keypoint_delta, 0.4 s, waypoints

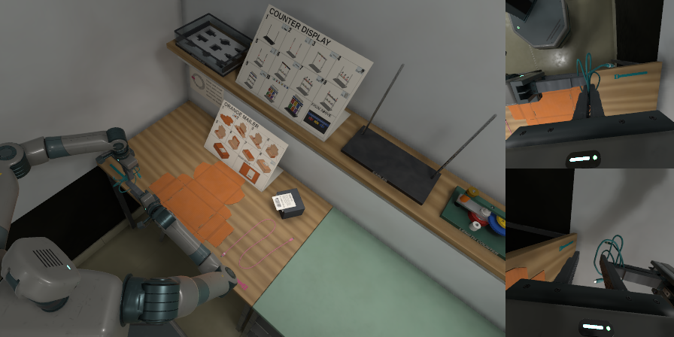R -403 1338 782, -71 20 68, -17 -98 11, 50. L -403 1286 807, 1 100 0, -77 1 64, 3. Base. Camera 2308, 9 82 57, 99 -11 0

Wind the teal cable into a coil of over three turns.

R490510515501504500499496500 L500500500504501497497501503 B500500500
